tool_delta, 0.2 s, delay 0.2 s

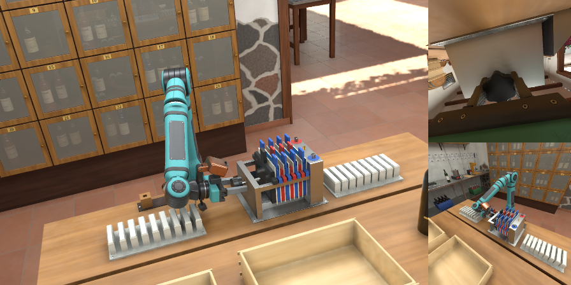R -4 833 1258, 95 14 27, -28 2 96, 50. Base. Camera 1829, -5 46 88, 99 12 0

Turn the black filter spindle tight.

R498502500484500612490 B500500500
